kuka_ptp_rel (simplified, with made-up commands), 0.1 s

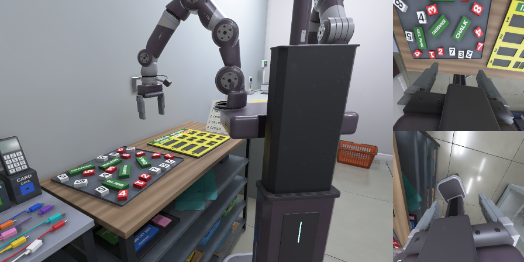R joints 10 -6 29 129 0 28 2, 293 -230 239, 0 0 -100, -21 -98 0, 94. L joints 76 7 23 113 0 37 -28, 137 501 257, 0 0 -100, 74 -67 0, 94. Torso joints 824. Base. Camera -775 370 457, 95 -6 -30, -7 -100 -2

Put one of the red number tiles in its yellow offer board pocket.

R: PTP_REL {A1 0.05, A2 0.13, A3 0.00, A4 -0.13, A5 0.02, A6 0.02, A7 -0.06}
L: PTP_REL {A1 -0.12, A2 -0.03, A3 0.00, A4 0.03, A5 -0.05, A6 -0.01, A7 0.16}
SET_base({forward 4.9, left -2.2, turn_left -2.02})
